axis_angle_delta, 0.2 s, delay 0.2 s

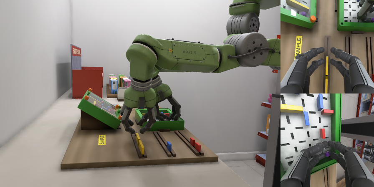R 489 10 48, -45 -5 -89, -89 3 45, 0, tips 18 -5 146, 18 8 146, -18 14 145, -18 -13 146. L 645 156 66, 0 -42 -91, -100 0 0, 15, tips 18 16 147, 18 -15 147, -18 -16 147, -18 15 147. Base. Camera 749 858 277, -16 -98 -15, -99 16 2

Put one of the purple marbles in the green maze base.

right position: 0.0 0.0 0.0; rotation: 0.21 -0.97 -0.14 0.1; gripper: 1.5; thumb: 0.0 -1.3 0.0; index: 0.0 0.9 0.0; middle: 0.0 0.1 0.1; ring: 0.0 -0.2 0.1
left position: 0.0 0.0 0.0; gripper: 1.5; index: 0.0 0.0 0.0; middle: 0.0 0.1 0.0; ring: 0.0 0.0 0.0
base: 0.0 0.0 0.0
